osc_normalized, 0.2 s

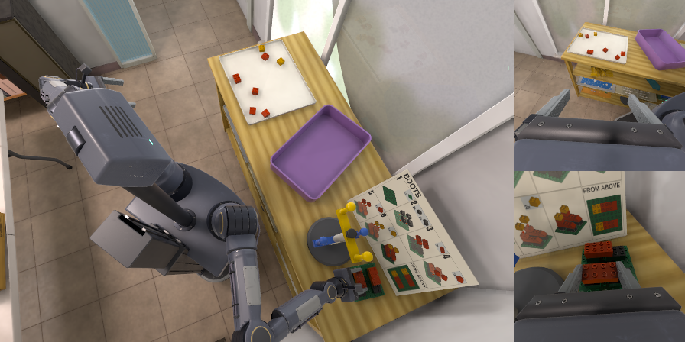R 167 -698 54, 58 -59 -55, -71 -70 0, 62. L 216 423 317, 71 -34 -62, -43 -90 0, 110. Base. Camera -43 -319 1156, 31 18 -94, 55 -83 2

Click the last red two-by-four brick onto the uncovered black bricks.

[0.000, 0.005, -0.004, 0.000, 0.000, 0.000, 0.05, 0.000, 0.000, 0.000, 0.000, 0.000, 0.000, -1.00, 0.000, 0.000, 0.000]
